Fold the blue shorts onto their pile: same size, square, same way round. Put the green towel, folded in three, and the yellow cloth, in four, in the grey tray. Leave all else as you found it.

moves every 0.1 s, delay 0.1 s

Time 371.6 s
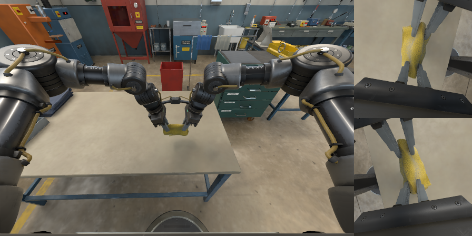C545 R510615341467594500498500600018e589532321 L491615341532595501503500400021e413532319 E500545

R505489467500501500500 L504488468e496492497
R504490473 L503491473500501500500e498492497
R503493479 L502494480
R502497489 L501497489
R501499496
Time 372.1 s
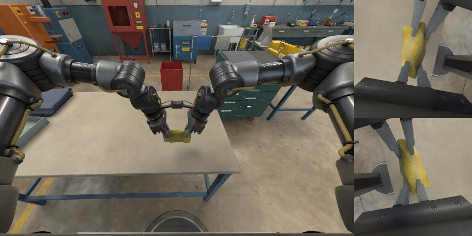C545 R512611329467594500499499600018e593528320 L493611329533595501502500400021e411528318 E500545

hold
hold
hold
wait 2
B500500504
B500500510
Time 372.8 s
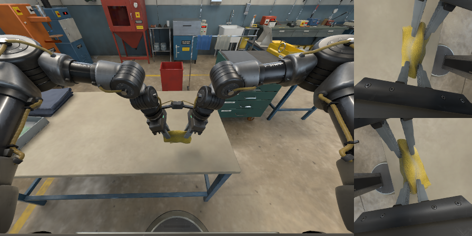C545 R512611329467594500499499600018e593528319 L493611329533595501501500400021e411528318 E500545

B500500517
B500500524
R499500500 B500500530
R499500500 B500500537
L498500500 B500500543
